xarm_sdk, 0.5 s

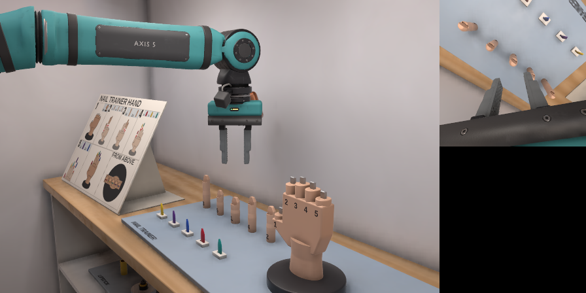R 546 221 158, 0 0 -100, -100 9 0, 36. Camera 525 -694 363, -1 98 -19, 100 1 -2
arm.set_servo_cartesian([545.9, 220.7, 158.5, 179.7, 0.1, -95.4])
arm.set_gripper_position(277)

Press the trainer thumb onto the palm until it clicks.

arm.set_servo_cartesian([545.5, 220.3, 115.3, 179.8, 0.0, -60.8])
arm.set_gripper_position(272)
